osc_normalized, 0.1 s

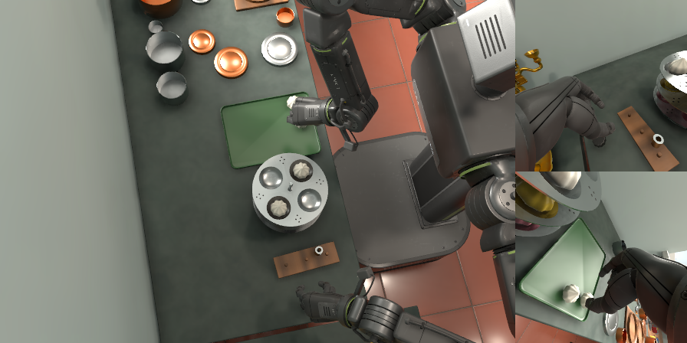R 355 -114 94, -6 -37 -93, 99 -16 0, 26, tips 12 12 104, 13 66 106, 5 36 62, -8 34 56, -18 33 50. L 427 279 131, 0 -47 -88, -100 0 0, 17, tips 13 -19 105, 13 -60 105, 5 -37 62, -8 -34 55, -18 -33 50. Base. Camera 561 362 1402, -5 -27 -96, -98 20 0

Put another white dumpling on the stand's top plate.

[-0.002, -0.010, -0.028, 0.000, 0.000, 0.000, 0.35, 0.000, 0.000, 0.000, 0.000, 0.000, 0.000, 0.000, 0.000, 0.000, 0.000, 0.000, 0.000, 0.000, 0.000, 0.000, 0.000, 0.000, 0.000, 0.000, 0.000, 0.000, 0.57, 0.000, 0.000, 0.000, 0.000, 0.000, 0.000, 0.000, 0.000, 0.000, 0.000, 0.000, 0.000, 0.000, 0.000, 0.000, 0.000, 0.000, 0.000]
